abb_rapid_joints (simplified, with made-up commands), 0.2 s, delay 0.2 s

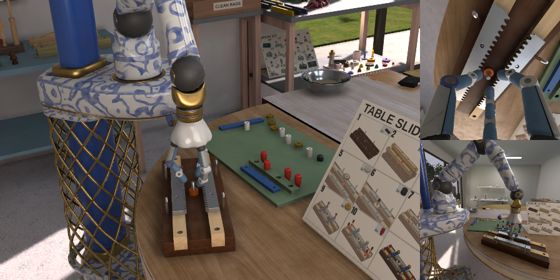R joints 41 43 0 105 -1 32 -72, 405 -303 842, 0 0 -100, 85 53 0, 31, tips 0 -24 147, 20 12 147, -21 12 147. Torso joints 570. Base. Camera 937 -1207 1426, -43 80 -42, 89 45 -4
MoveAbsJ [41.4,43.5,0.3,104.6,-0.8,32.1,-72.4], v10, fine, tool0;
g_MoveTo 31.4;
Set_thumb [0.0,-23.8,147.0];
Set_index [20.4,11.7,146.7];
Set_middle [-20.7,11.9,147.1];
Set_torso [569.5];
Set_base [0.0,0.0,0.0];

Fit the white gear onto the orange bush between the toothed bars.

MoveAbsJ [31.9,42.9,-0.1,102.0,-0.2,35.3,-63.2], v300, fine, tool0;
g_MoveTo 56.8;
Set_thumb [0.0,-36.8,147.0];
Set_index [31.4,17.7,146.7];
Set_middle [-31.7,17.9,147.1];
